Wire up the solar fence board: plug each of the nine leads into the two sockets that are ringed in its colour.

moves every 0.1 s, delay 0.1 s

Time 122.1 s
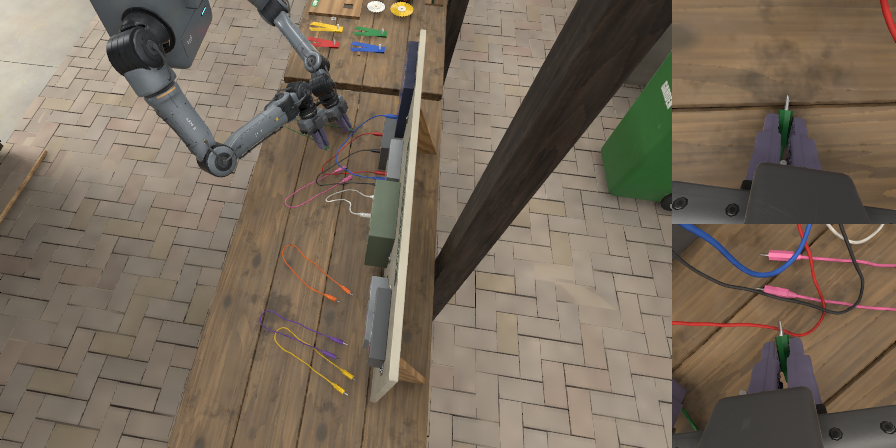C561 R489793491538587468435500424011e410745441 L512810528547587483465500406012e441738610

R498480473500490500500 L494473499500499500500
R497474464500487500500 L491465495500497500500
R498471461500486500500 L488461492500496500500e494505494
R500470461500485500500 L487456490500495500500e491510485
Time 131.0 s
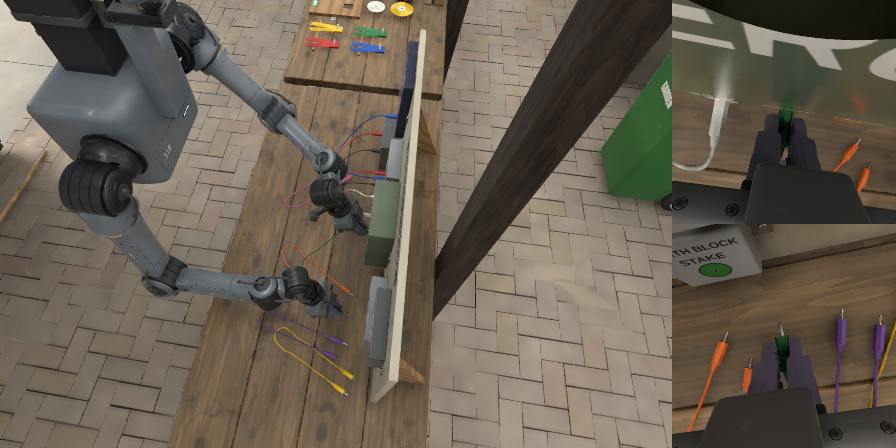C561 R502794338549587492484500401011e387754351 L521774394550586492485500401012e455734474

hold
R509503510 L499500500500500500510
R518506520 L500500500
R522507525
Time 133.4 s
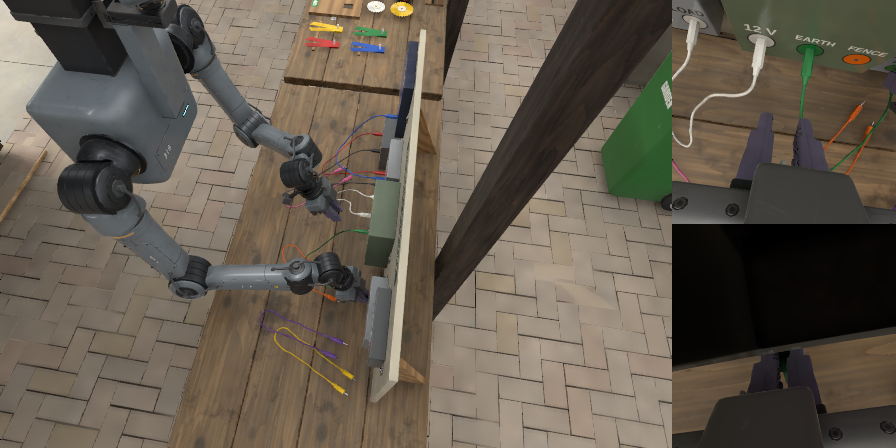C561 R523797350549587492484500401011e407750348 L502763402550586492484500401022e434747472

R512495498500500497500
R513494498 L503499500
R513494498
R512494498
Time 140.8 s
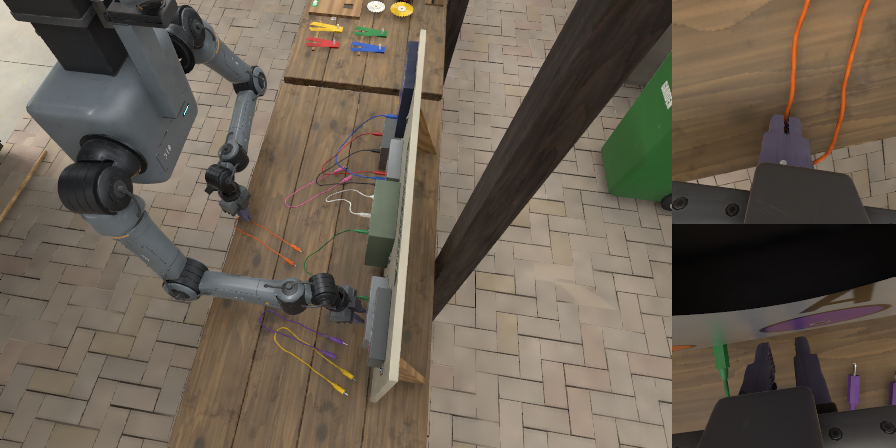C561 R519797335549587492484500401021e403751347 L423811426522597487448500415007e427744520

hold
hold
hold
hold
L500494500
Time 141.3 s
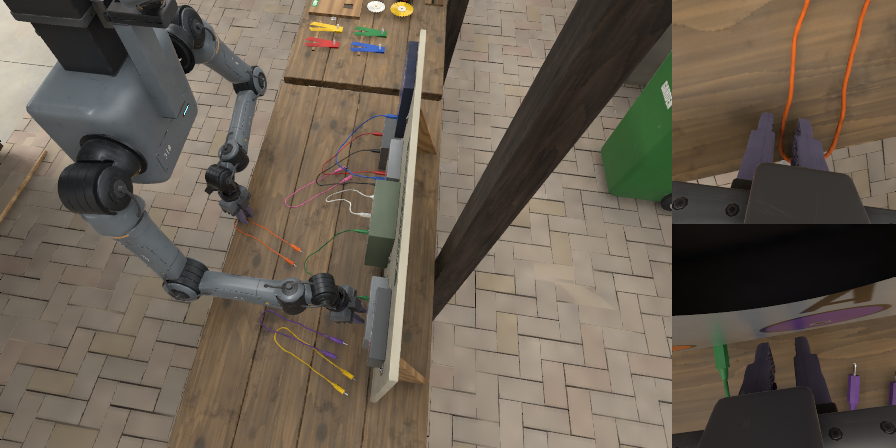C561 R519797335549587492484500401021e403751347 L423811426522597487448500415021e427744520

L500483499
L502473499
L507467498e461510503
L511468499500500499500e460510499
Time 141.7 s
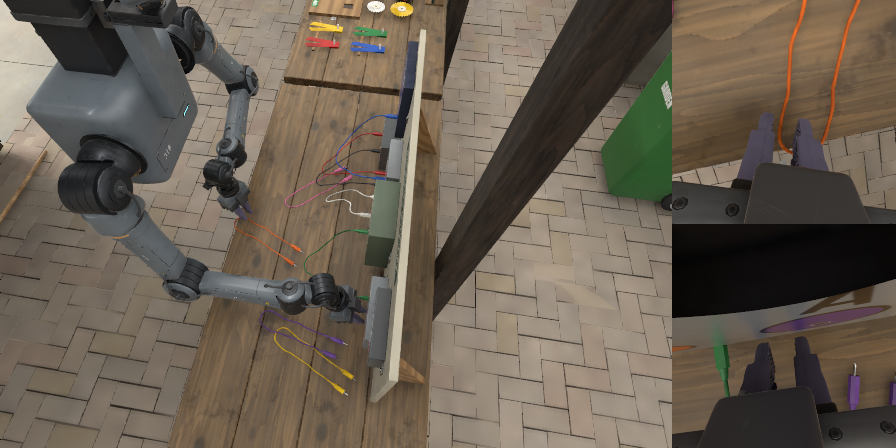C561 R519797335549587492484500401021e403751347 L424800425522597486448500415021e415747522

L511474499e468507495
L508482499e481504495
L504492499e493501498
Le501500499
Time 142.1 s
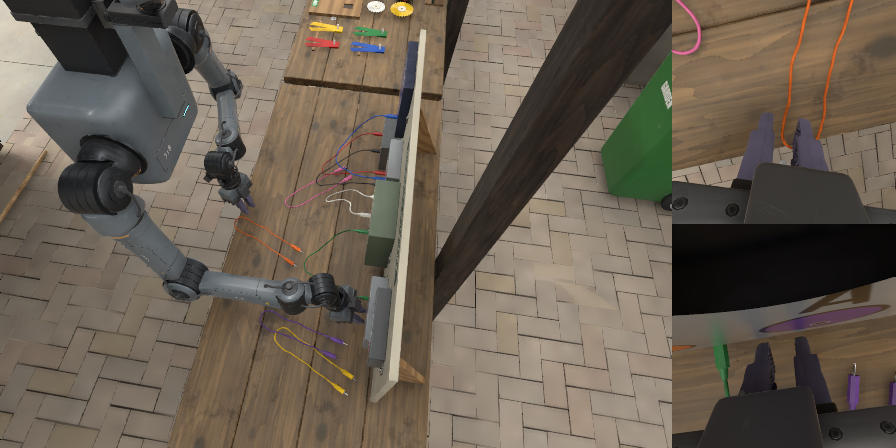C561 R519797335549587492484500401021e403751347 L427792425522597486448500415021e405749520

hold
hold
R484500506500501500500 L515501502499501498500
R467500513500502500500 L532502504497501496500
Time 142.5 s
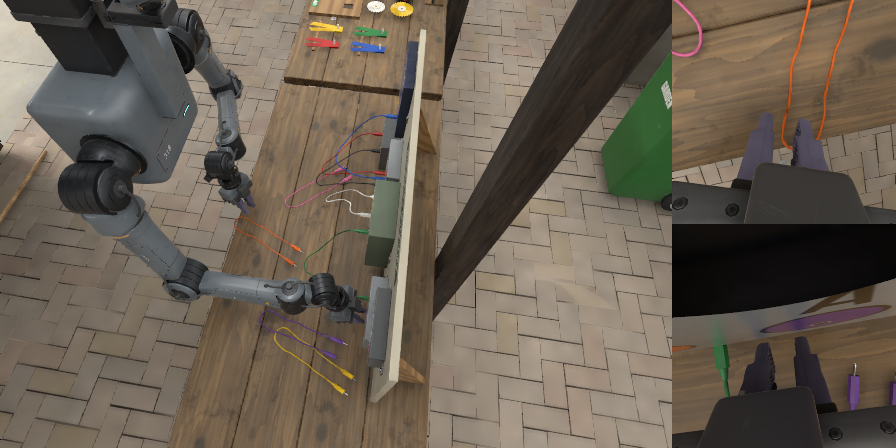C561 R517797336549587492484500401021e400752347 L431793425524596486447500415021e406748521

R456501517500503501500 L542502506496501495500
R453501518500503500500e453505498 L547502506496502494500
R453500520500504500500e452501492 L549502506496502493500
R454500523500505500500e456495485 L549502506495502493500
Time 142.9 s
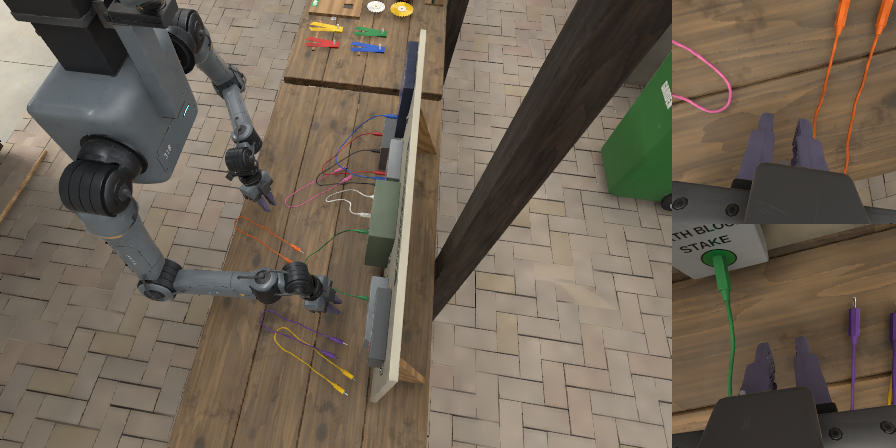C561 R496797344549587489479500402021e379754346 L450794428531593479445500416021e410746525

R460499530500506500500e466490472 L551501506495502493500
R464500535500508500500 L548501506496502494500
R469500533500509500500 L538500504497501495500
R473500529500508500500 L526500502497501496500
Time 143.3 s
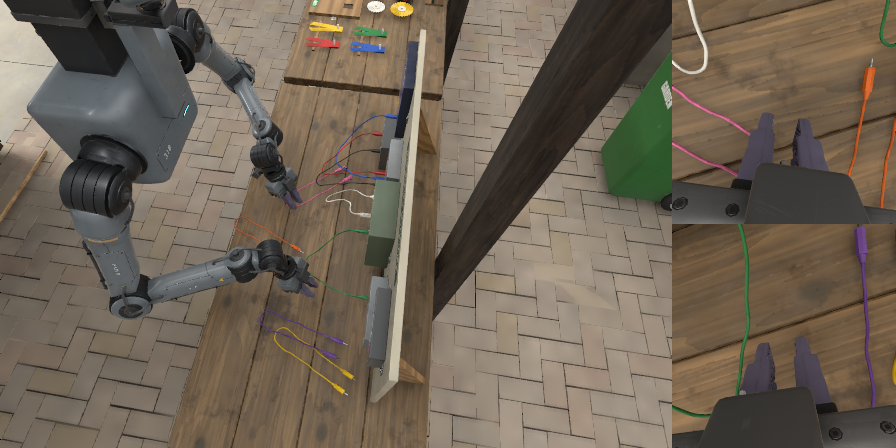C561 R480797358548586483467500405021e372748329 L470794430539588473443500418021e417743528

R475500529501507500500 L518500502498501497500
R478501528501506500500
R480501526500506501500 L502500501
R482501525500507501500
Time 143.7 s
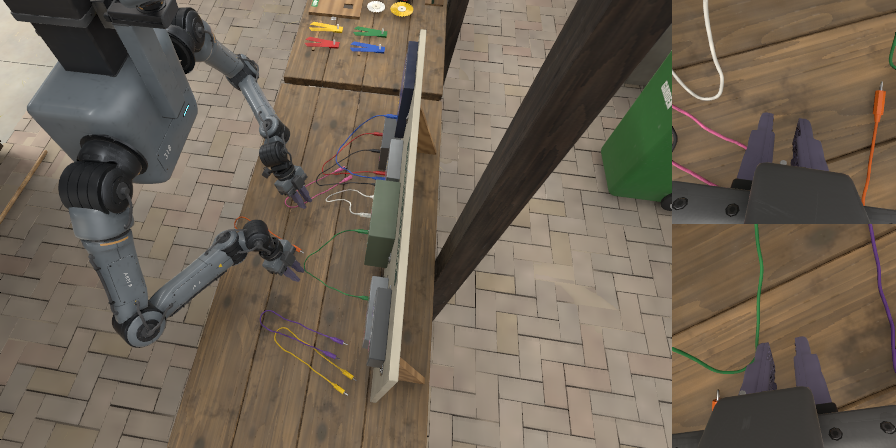C561 R468797371545587478456500410021e390738314 L475795431541587471442500418021e420742529

R483500531500508501500e557482496
R482500537500510501500e554488509
R483500537500510500500e545497520
R485500535500508500500e533504525
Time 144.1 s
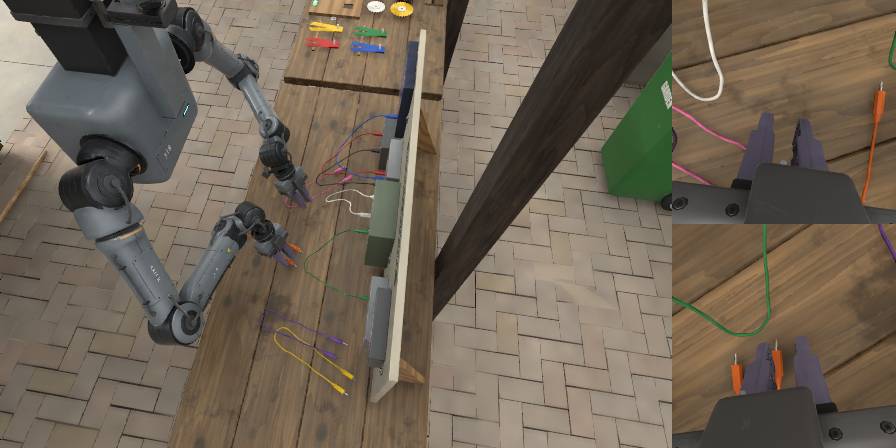C561 R461797383542586472445500417021e414733316 L475795431541587471442500418021e420742529

R489499525500505501500e520505521
R495499512500502501500e507503511
hold
hold
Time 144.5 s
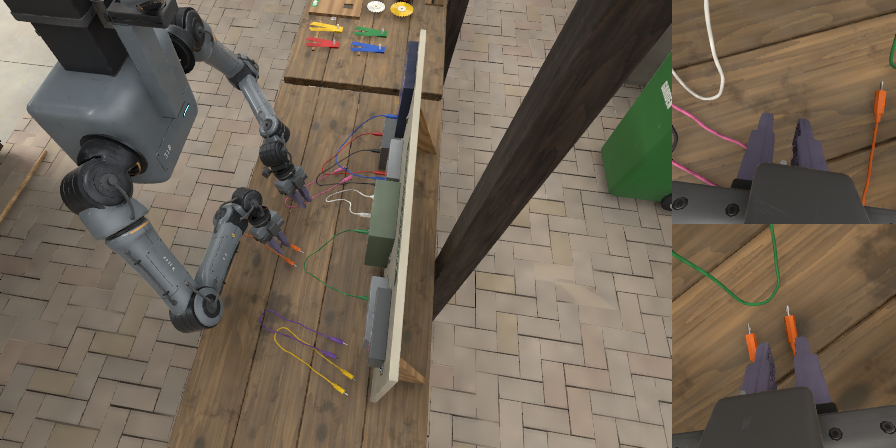C561 R458797390540587470441499419021e419734321 L475794431541587471442500418021e420742529

hold
hold
hold
R500500501
hold
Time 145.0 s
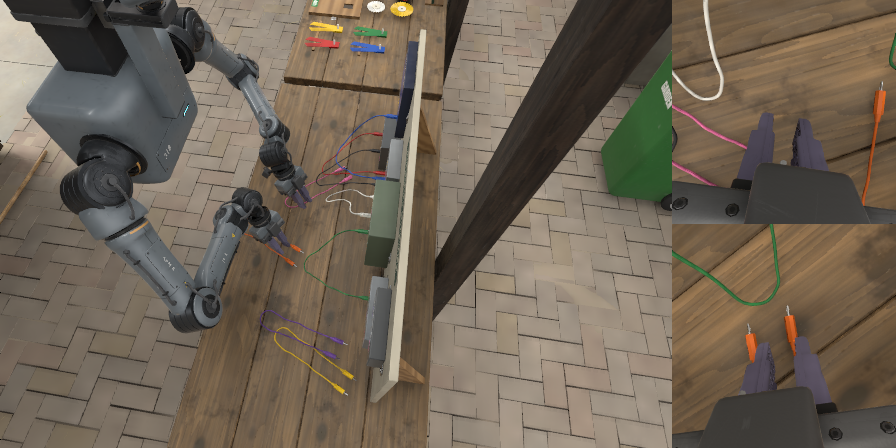C561 R458797390540587470441500419021e419734322 L475794431541587471442500418021e420742529

hold
hold
R505509493501501500500
R509518487
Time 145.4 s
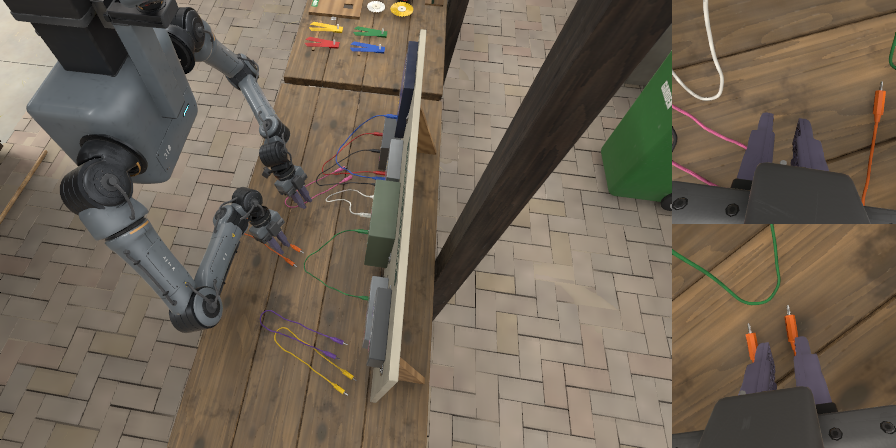C561 R459798389540587471441500420021e417735321 L475794431541587471442500418021e420742529

R507521487
R505520492
R504519497
R502516499
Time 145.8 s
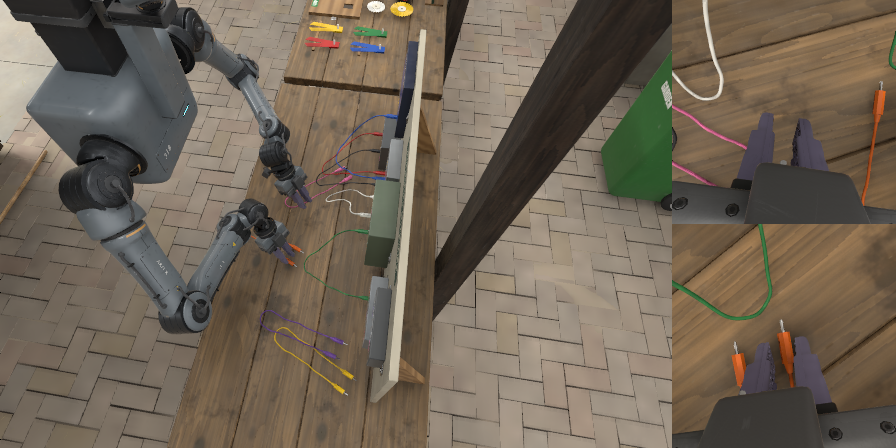C561 R462807385540587471440500420021e411738322 L475794431541587471442500418021e420742529

R501510500
R500505500
hold
R500501500
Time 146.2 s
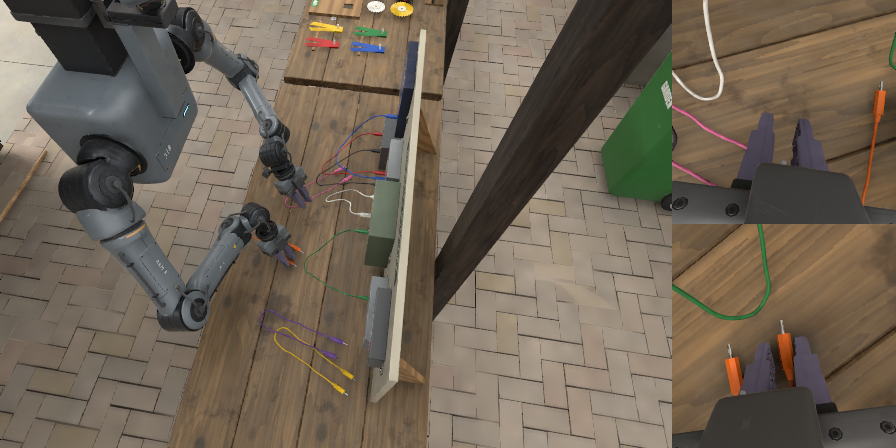C561 R462810385540587471440500420021e409739323 L475794431541587471442500418021e420742529

R500500500500500500479
hold
hold
hold
hold
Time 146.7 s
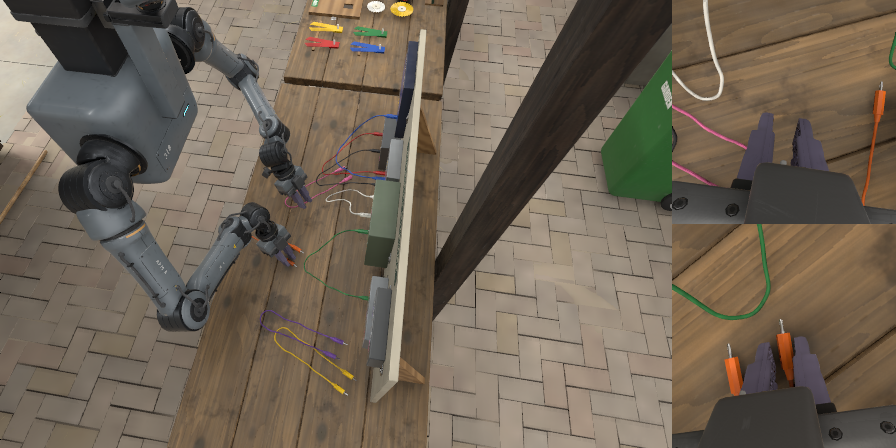C561 R462810385540587471440500420012e409739323 L475794431541587471442500418021e420742529

hold
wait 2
R496487497 L494501486
R491474493 L489502472500499500500
R485472477 L486503461
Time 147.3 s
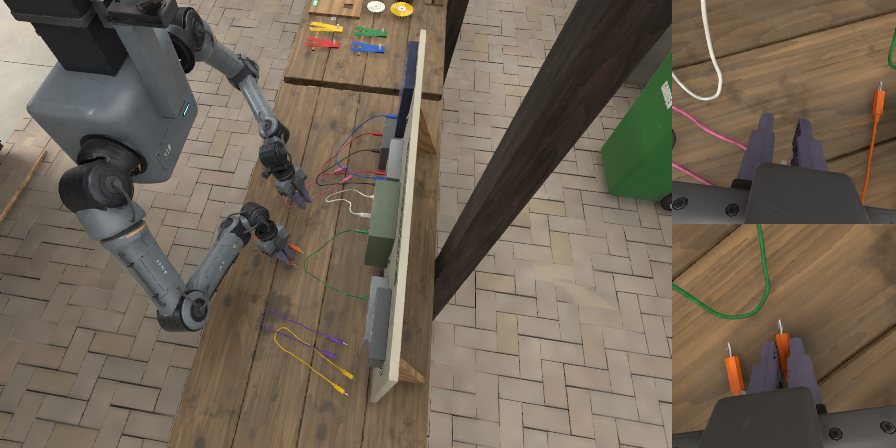C561 R460805384540587471441500420012e412736319 L473795425541587471443500418021e422743525

R480478464 L484503459
R477482458 L482503458
R477483458 L483504459500499500500
R481486464 L487503466
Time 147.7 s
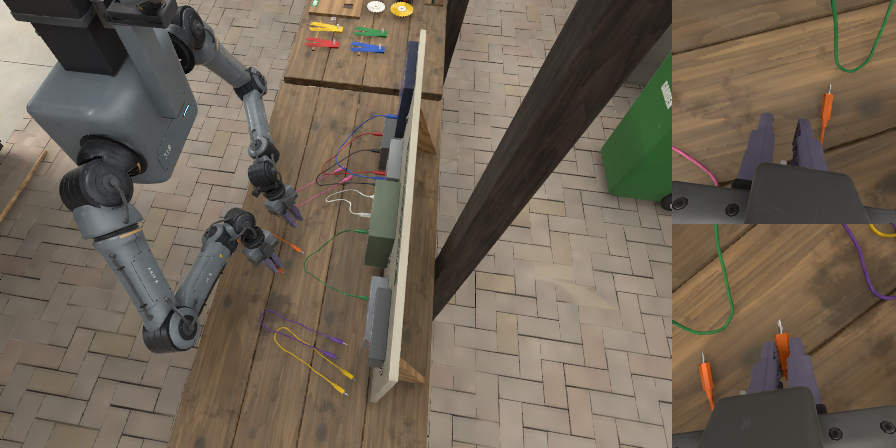C561 R452797369540587471440500420012e406723302 L466796409541587472443500418021e431746512

R485490473 L491502476
R492495486 L495501488
L498500497
R500500501
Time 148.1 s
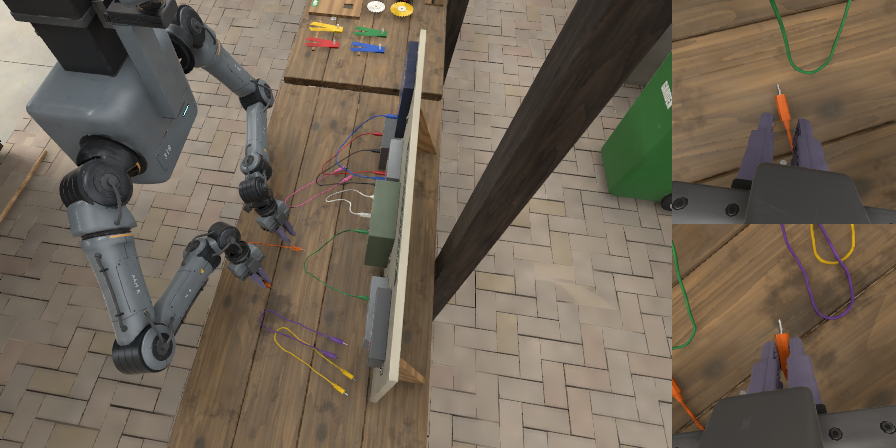C561 R447793359540587471440500420012e401717296 L463797399542587472444500417021e434746505

hold
hold
hold
hold
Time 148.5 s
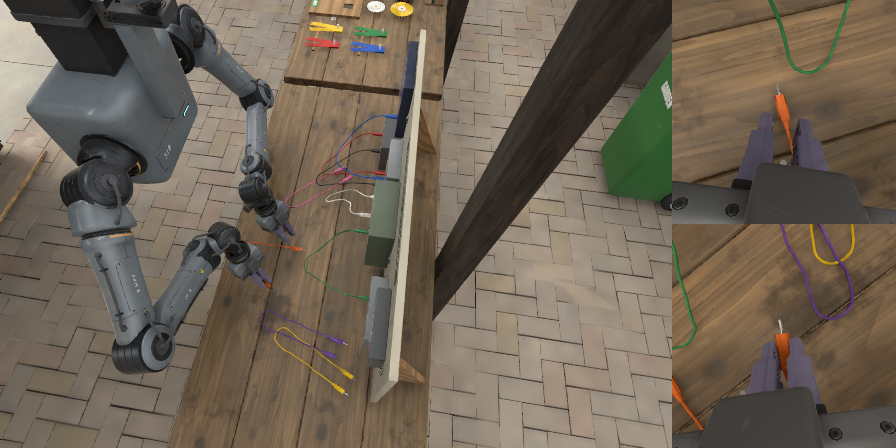C561 R447793359540587471440500420012e401716296 L463797400541587472444500417021e434746506

L503503499500494500500
L505507497500488500500
L506509495500484500500
L506510495500482500500
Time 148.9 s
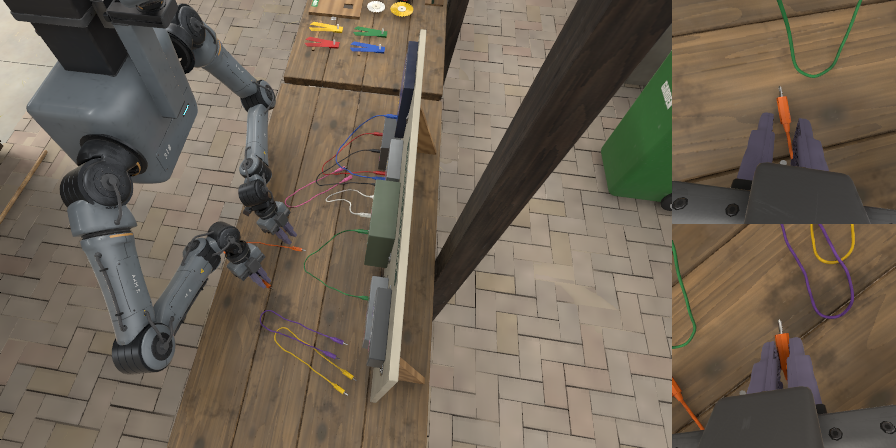C561 R447793359540587471440500420012e402716296 L464799399545587477454500411021e438745501

L506511495500482500500
L506512495500484500500
L504517497500490500500
L502520499500496500500
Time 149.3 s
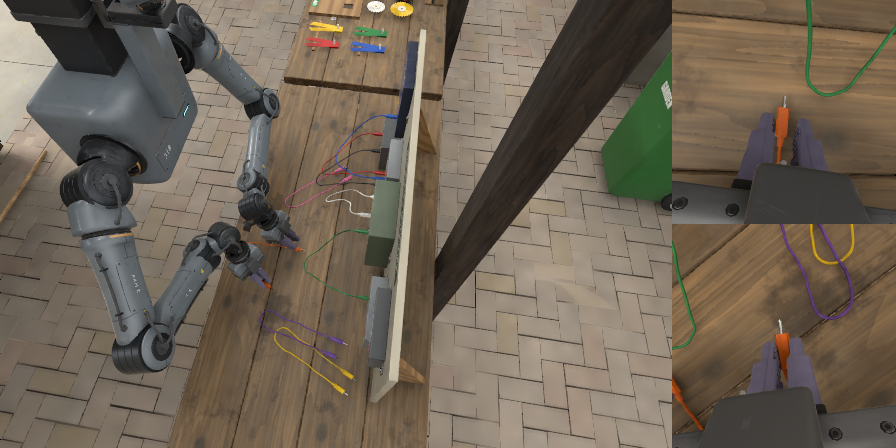C561 R447793359540587470440500420011e402716296 L467804397549587489478500402021e440745492

L501517500
L501510500
L500504500
hold
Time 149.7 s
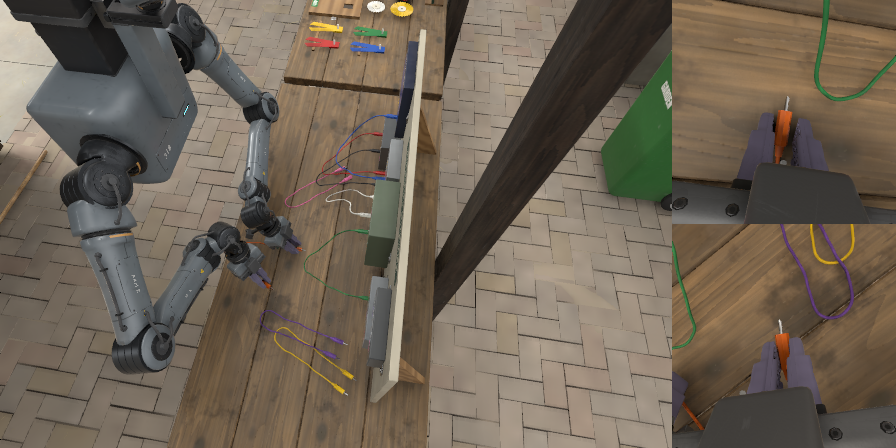C561 R447793359540587471440500420011e401716296 L468811397549587490480500402021e439746491

L500500500500500500479
hold
hold
hold
hold
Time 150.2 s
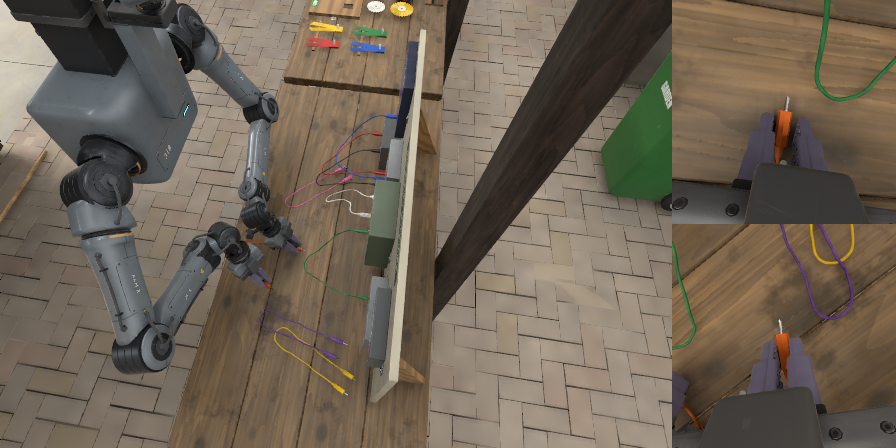C561 R447793359540587471440500420011e401716296 L468811397549587490480500402012e439746491

hold
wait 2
R510495496500498500500 L498492501
R520490491500495500500 L497483501
R522489489500494500500e463520507 L497480501
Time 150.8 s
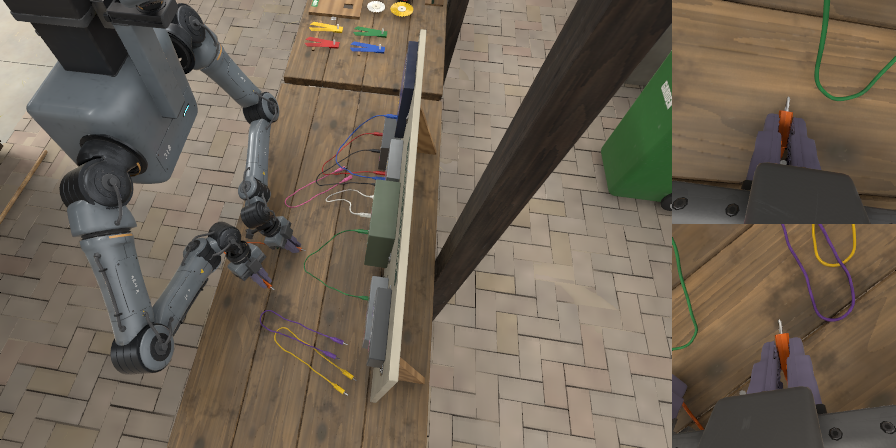C561 R450791358540587472442500418011e394720297 L467808397549586490480500402011e440745492

R522488489500493499500e463524514 L497480502
R522488489500494499500 L499479503
R521489489500495499500 L500479503501499500500
R522489488499495499500 L500480503
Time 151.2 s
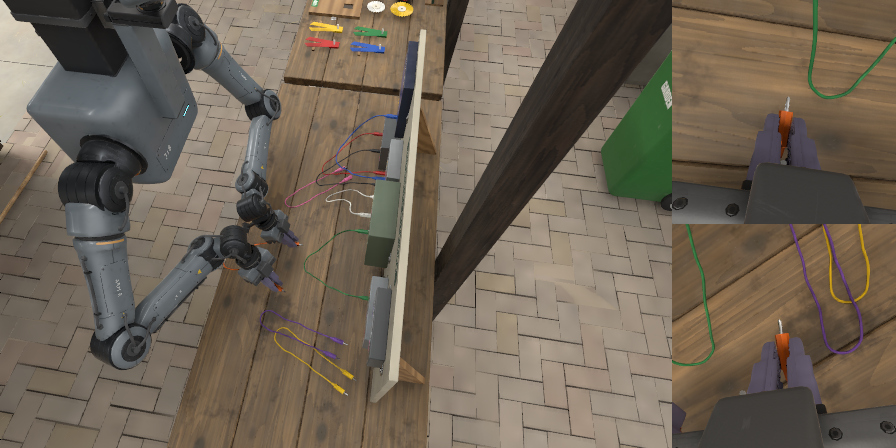C561 R459786354543587476450501413011e376733307 L466799398549587490480500402011e441745493

R525487485499493499500 L506478501500499500500
R529485483499492499500 L515475501
R529485482500492500500 L520473502500499500500
R536480479499491500500 L526471500
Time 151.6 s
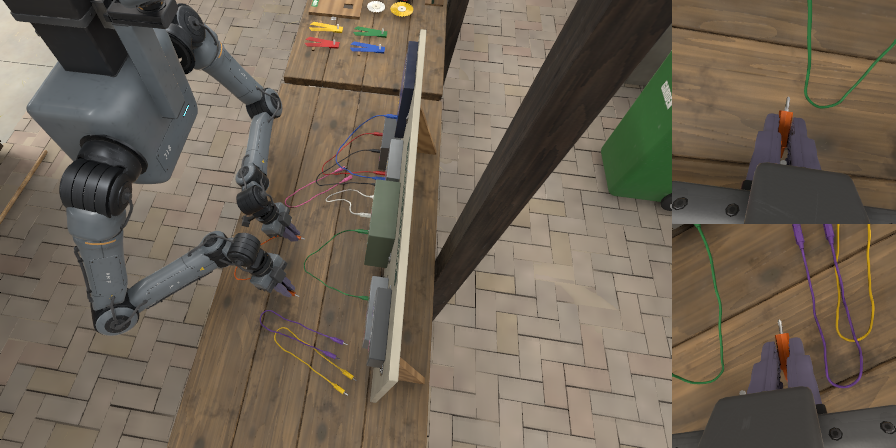C561 R470780348545587480460500408011e364750338 L470789399549587491481500402011e441745494

R540478477499490500500 L533468498500499499500
R543476476500489499500 L536469498
R541478479500488500500e557506541 L537471498500499500500
R535481483500490500500e551499518 L538473499500498500500
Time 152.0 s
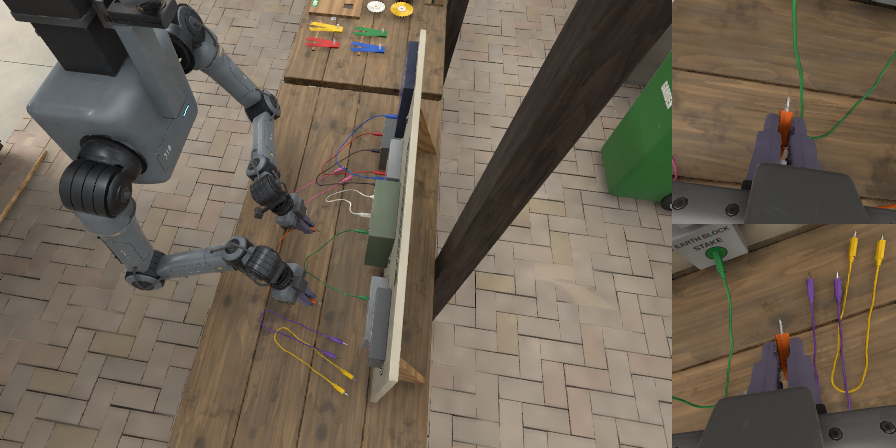C561 R488771338548587488475501403011e384756362 L484775398549587491483500402011e440746489

R527484485500493500500 L538475496
R514491492500496500500 L532480497
R504498498 L523486499
L511493500
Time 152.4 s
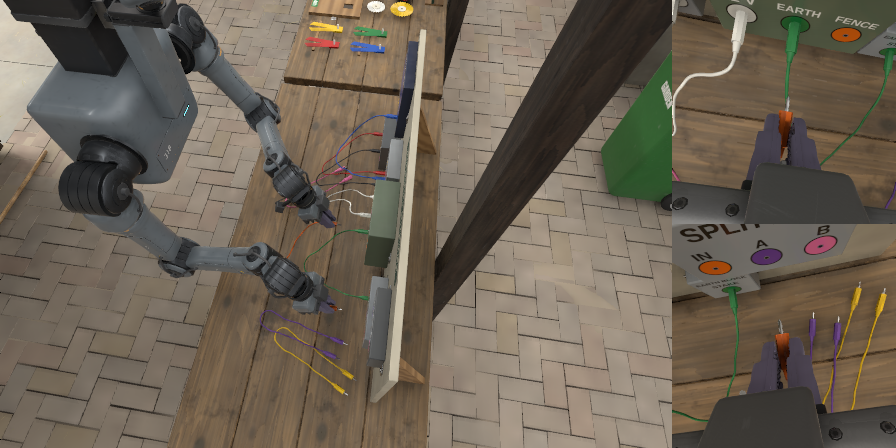C561 R497765332549587493485500401011e395755365 L501764397549587492484500401011e442745482

hold
hold
L500500500
hold
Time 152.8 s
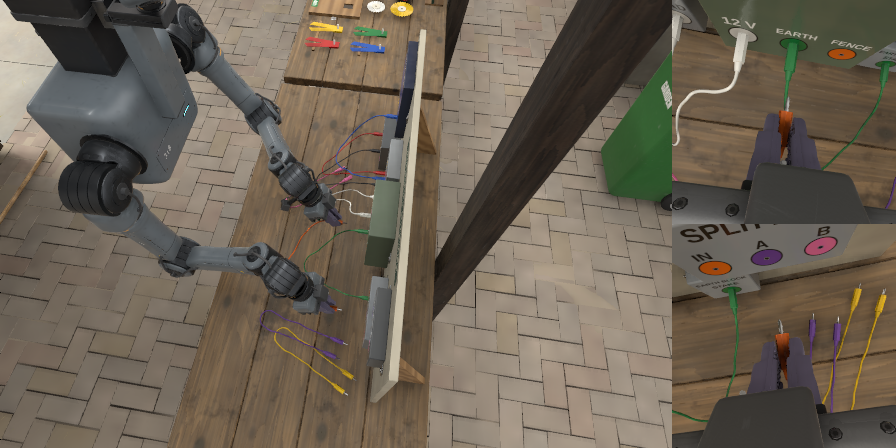C561 R497765333549587493485500401011e395755365 L501764397549587492484500401011e442744481

hold
hold
L495509488
L493518475500499500500
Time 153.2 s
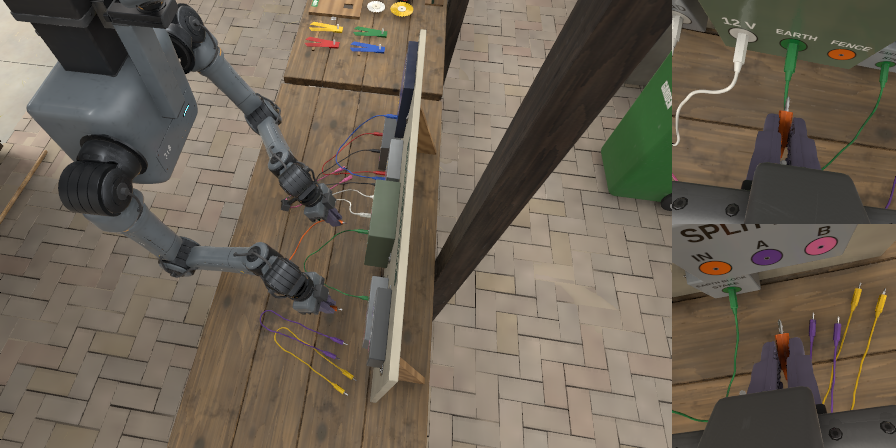C561 R497766333549587493484500401011e395755365 L501764397549587492484500401011e442744480

L503519469
L517517470
L524512477
L526506485
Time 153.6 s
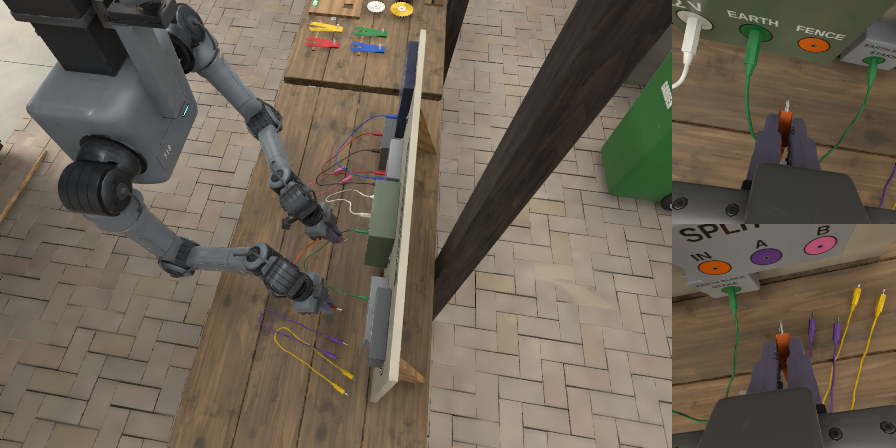C561 R497766333549587493484500401011e394755365 L505773384549587493485501401011e445741469

L522503492
L517500496
L512499498
L509499499
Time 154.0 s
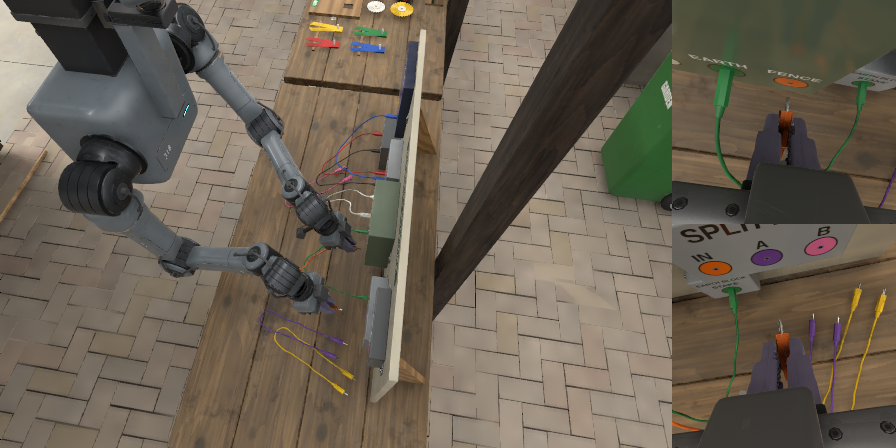C561 R497766333549587493484500401011e395755365 L514774381549587493485500401011e446739464

L508500499
L508499499
L505499499
hold
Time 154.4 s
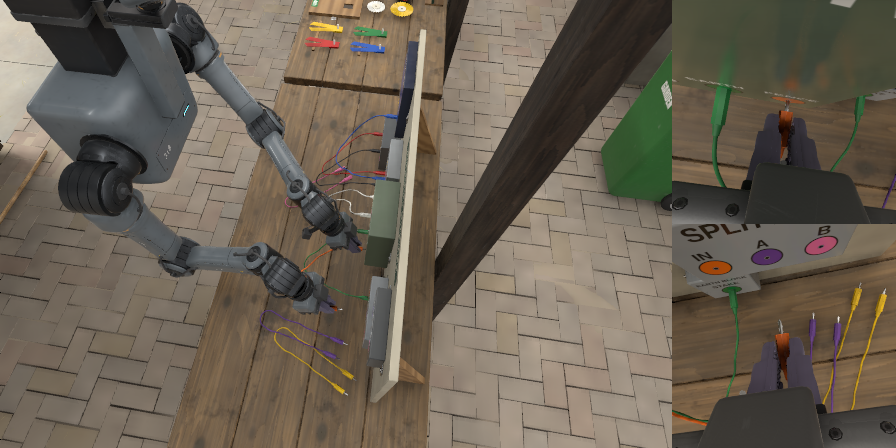C561 R497766333549587493484500401011e395755365 L517774380549587493485500401011e446738463

R501499500
hold
hold
L507498499
L511497498500500498500
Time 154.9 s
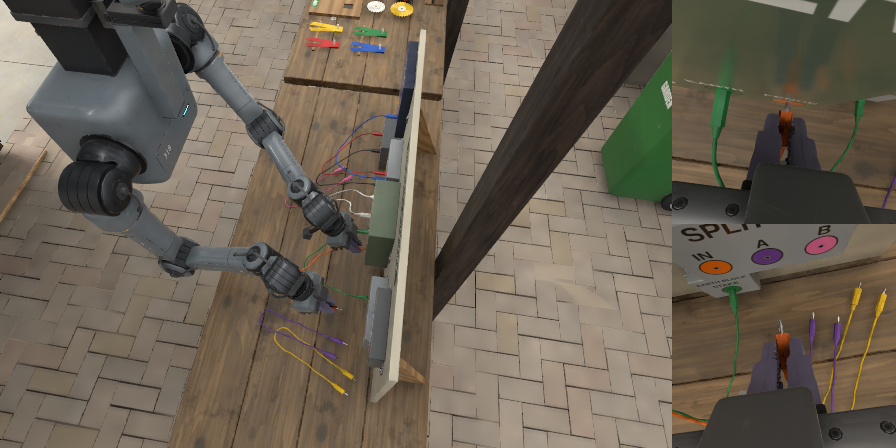C561 R497765333549587493484500401011e395755365 L517774380549587493485500401011e447737462

L512496498499500497500
L513495498
L513495498499500497500
L513495498
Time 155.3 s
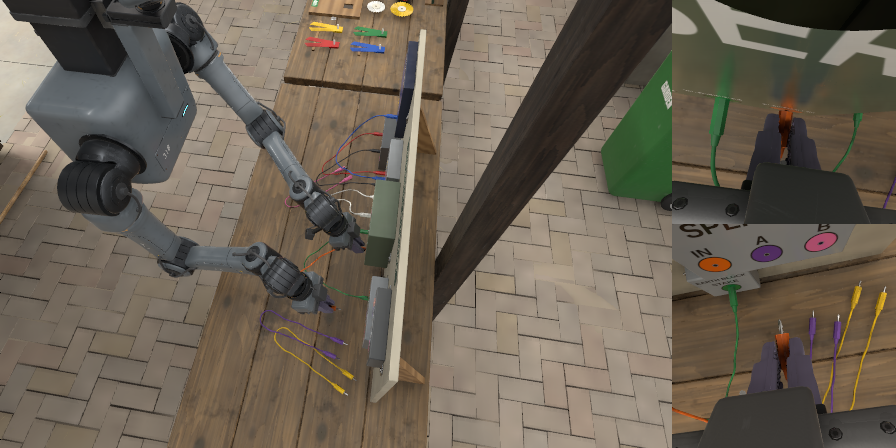C561 R496766333549587493484500401011e395755365 L519773380549587493485500401011e447736461

hold
hold
hold
L508497499499500497500
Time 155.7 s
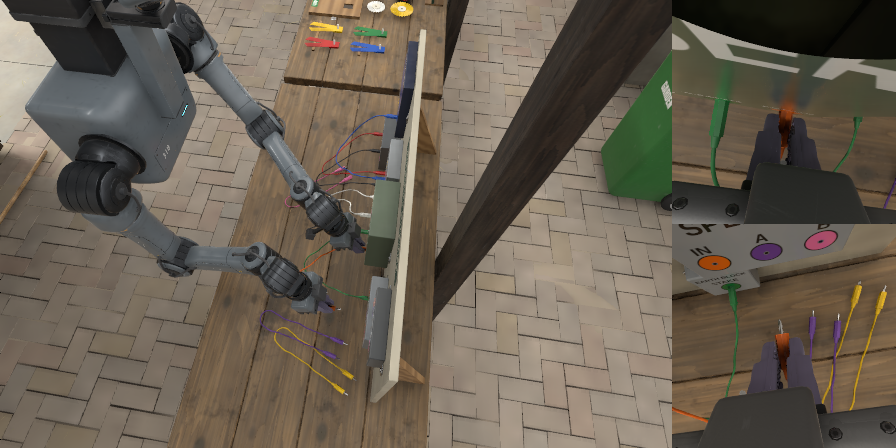C561 R496766333549587493484500401011e395755365 L519773380549587493485501401011e448736461

L503499500499500499500
L501500500
L499501500
hold
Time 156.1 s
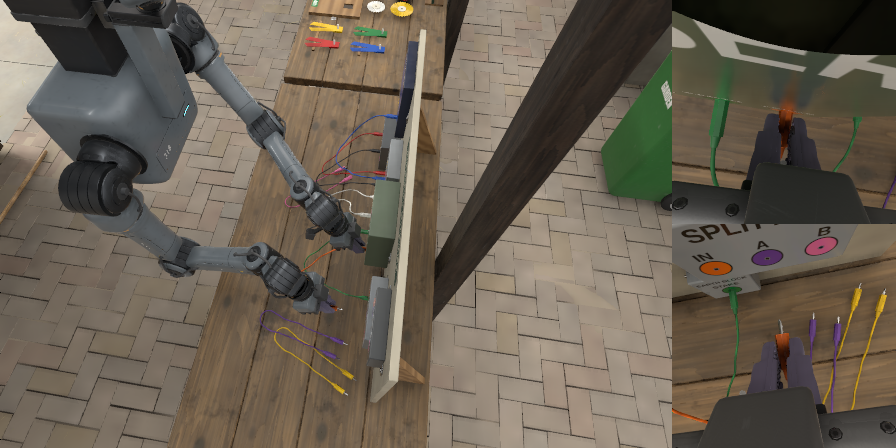C561 R497765333549587493484500401011e395755365 L519773380550586492485500401011e447737462

hold
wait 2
L500501500500500501510
R501501502
R509503510
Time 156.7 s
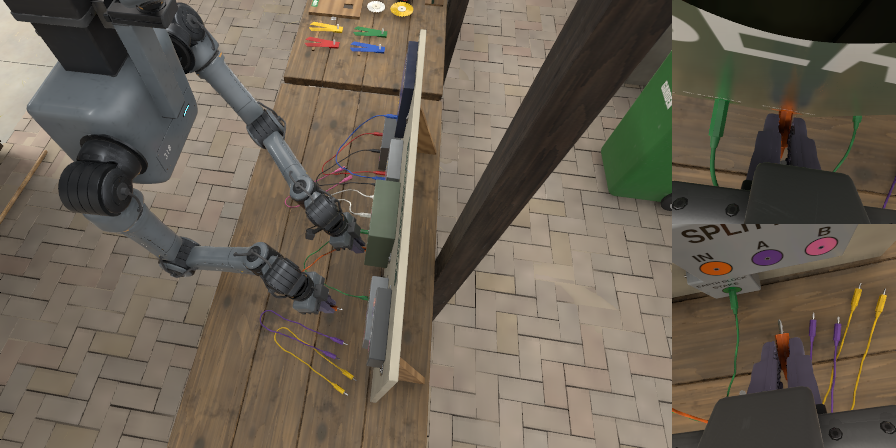C561 R498766334549587493484500401011e395755365 L519773380550587492485500401011e447737462

R517505518 L499499501
R522507524 L491490503
R523507525 L482480507
R523505519 L473479518
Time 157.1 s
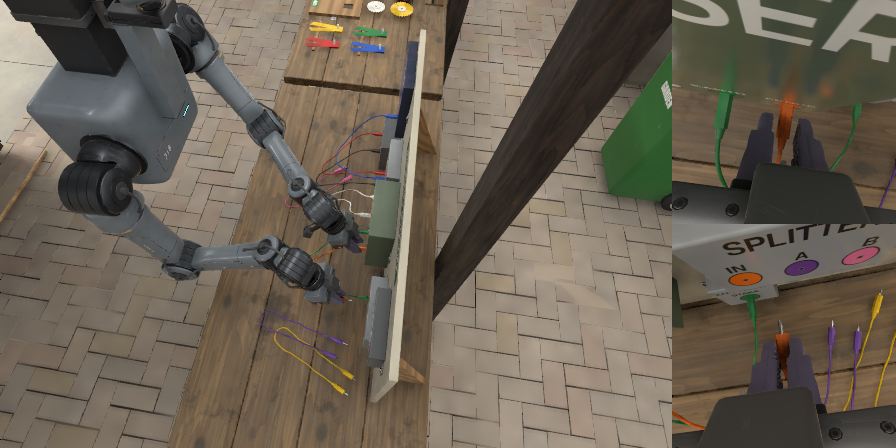C561 R507769344549587492484500401011e399754362 L513768382549587492485500401021e446738464

R521502509 L468484528
R516501503 L470489529
R512500500 L476492523
R510499499 L487495512
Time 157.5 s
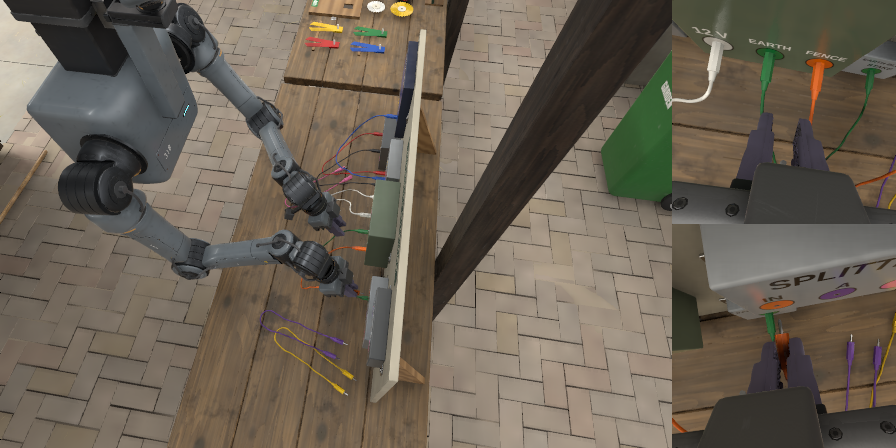C561 R514769345549587493484500401011e405753362 L501763393549587492485500401021e444743477

R508499498
R507499498
R507499499
hold
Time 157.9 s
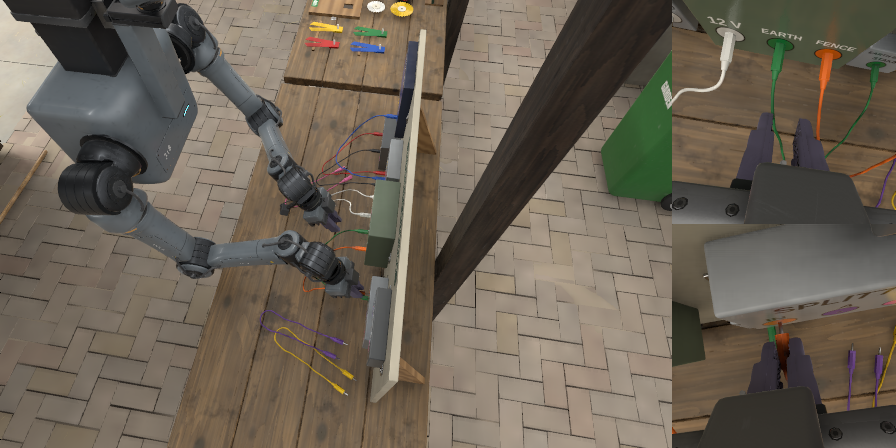C561 R517769344548587493484500401011e408752362 L501763393549587492485500401021e443743478

hold
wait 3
L502500501
R503500500
hold
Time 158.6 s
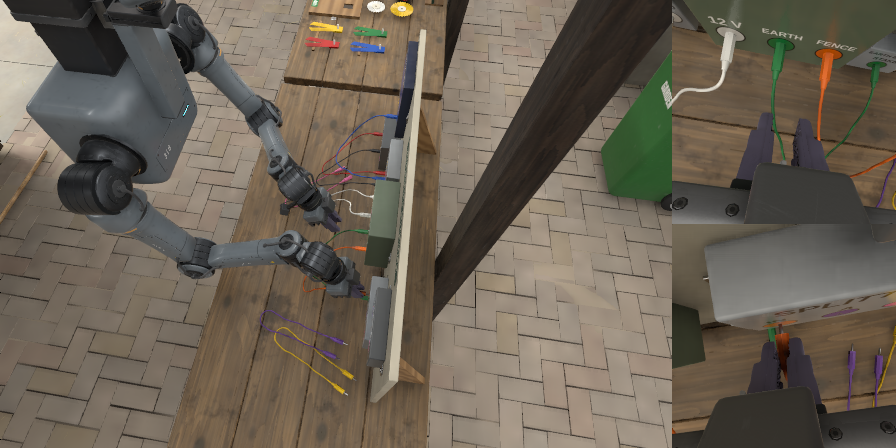C561 R517769344548587493484500401011e408751362 L501763394549587492485500401021e443743478

hold
R503499500
R507498499499500498500
R511497498
R512496498500500497500
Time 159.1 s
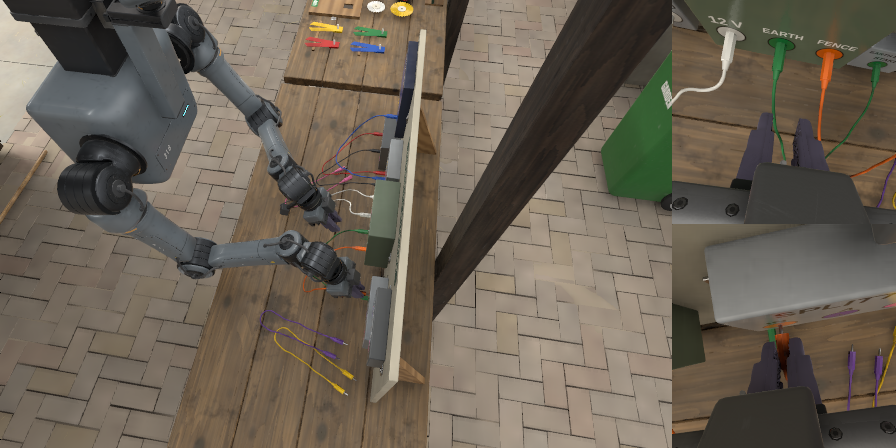C561 R518769344549587492484500401011e409751362 L501763394549587492485500401021e443743478

R513495498
R514494498
R515494497
hold
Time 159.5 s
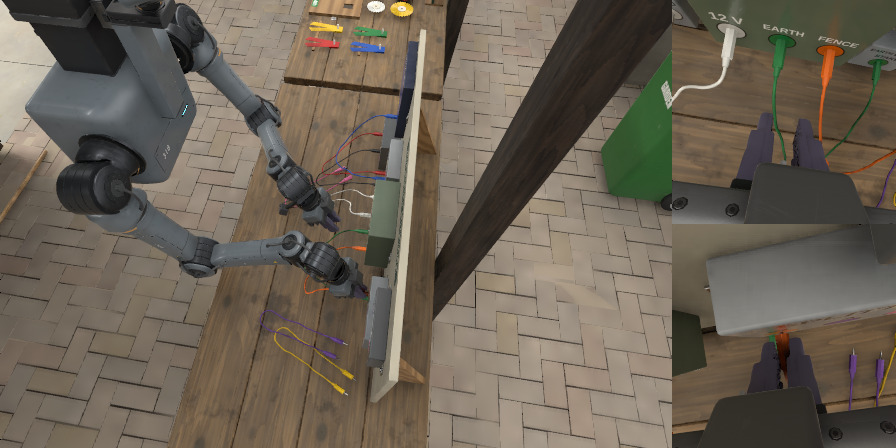C561 R519769344548587493484501401011e411750362 L501763394549587492485500401021e443743478

R512494498
hold
hold
R507497499
R503499500499500498500
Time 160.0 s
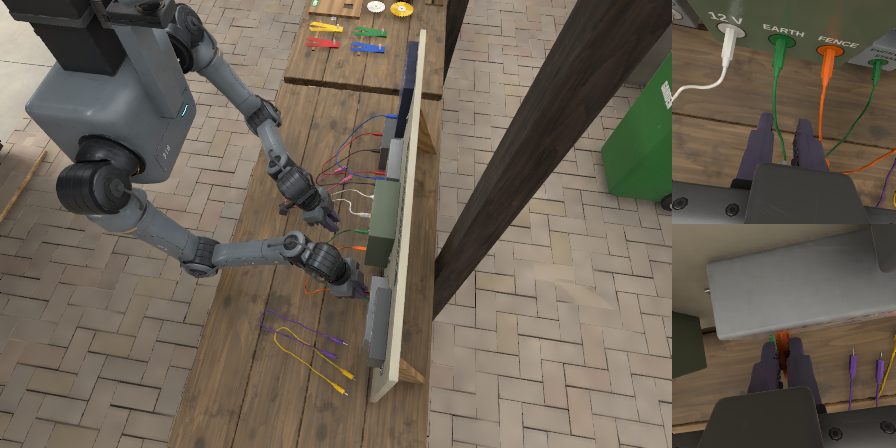C561 R519769344548587493484500401011e411751363 L501763394549587492485500401021e443743478

R500500500
R499500500
R499500501
hold
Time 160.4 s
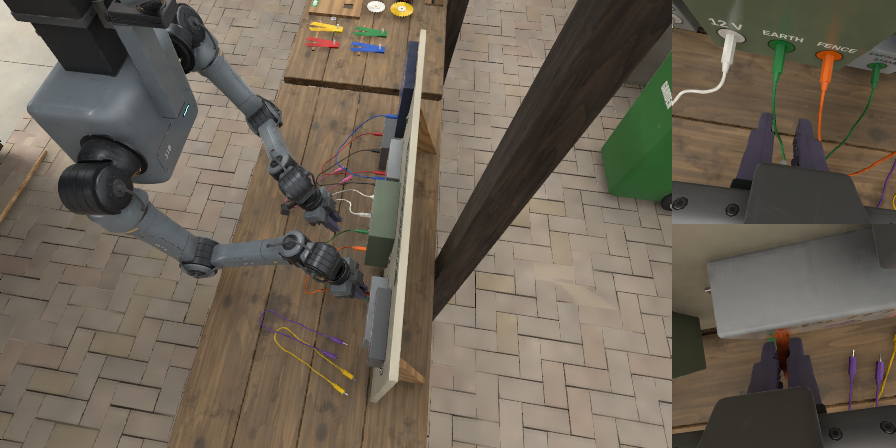C561 R519769344549587492484500401011e410751363 L502763394549587492485500401021e443743478

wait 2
R499500500500499501510
R500500500
R500500500500500500500
R498499500
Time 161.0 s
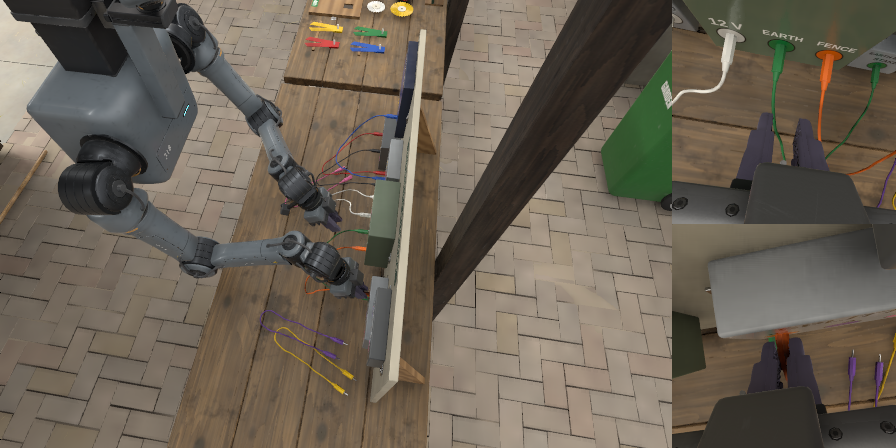C561 R519769344549587492485500401021e410751363 L501763394549587492485500401021e443743478

R490490502
R479483503
R464492503501502502500
R453506503501504503500
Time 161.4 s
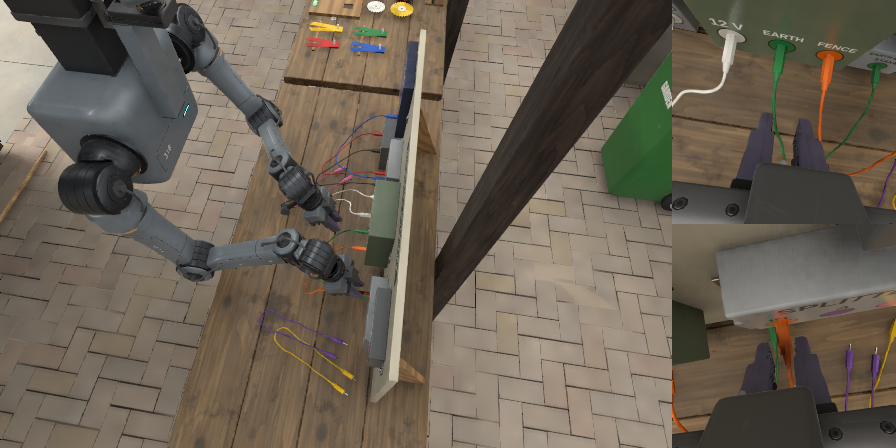C561 R513764345549587492484500401021e403753357 L502763394549587492485500401021e443743478

R450517502502506504500
R450524499502508505500
R452527498502508506500
R452528498502508506500
